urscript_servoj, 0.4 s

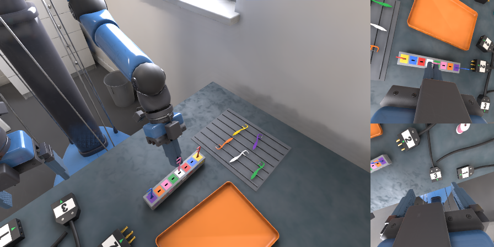R joints -21 18 86 0 -103 21, 511 -46 178, 0 0 -100, 0 -100 0, 94. L joints 5 3 81 7 -52 6, 566 238 80, 53 -4 -85, 19 -97 17, 4. Torso joints 814. Camera 806 118 547, -55 35 -76, 55 84 -1
servoj([-0.3745, 0.3090, 1.4943, -0.0001, -1.8037, 0.3744]) # right
rq_move(0) # right
servoj([0.0882, 0.0527, 1.4163, 0.1148, -0.9146, 0.1113]) # left
rq_move(245) # left
set_torso([0.814])

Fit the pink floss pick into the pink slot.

servoj([-0.0135, 0.0572, 1.4351, 0.0291, -0.9157, 0.2368]) # left
rq_move(255) # left
